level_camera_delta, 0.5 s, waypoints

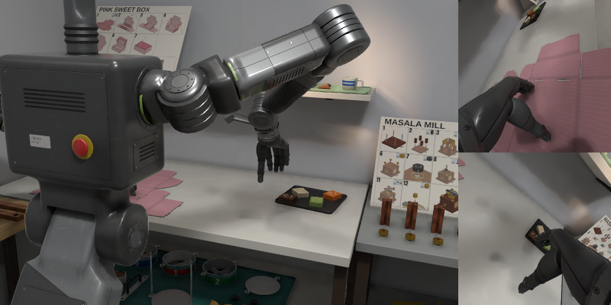R 114 393 1243, 0 100 0, 36 0 93, 96, tips 15 -12 123, 21 106 124, 4 106 125, -13 107 122, -28 104 102. L -358 521 1392, 1 100 5, -95 2 -32, 96, tips 15 13 123, 21 -106 124, 3 -103 125, -13 -107 122, -28 -104 102. Base. Camera 536, 0 26 97, 100 -2 0

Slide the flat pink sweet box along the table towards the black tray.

R501500501500500500500 L580506495498500503500t500499500m501493501 B500500500
